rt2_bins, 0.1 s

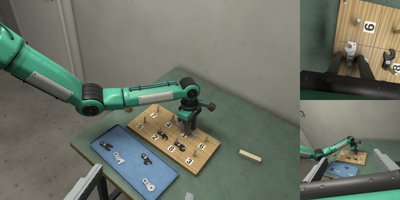R 553 -109 1341, 21 94 -26, 98 -21 3, 110. L 713 426 853, 20 -14 -97, -56 -83 1, 39. Camera 565 -244 1617, -4 73 -68, 99 11 6

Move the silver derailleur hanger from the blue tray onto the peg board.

0 128 128 128 128 128 128 0 128 128 136 128 128 128 164
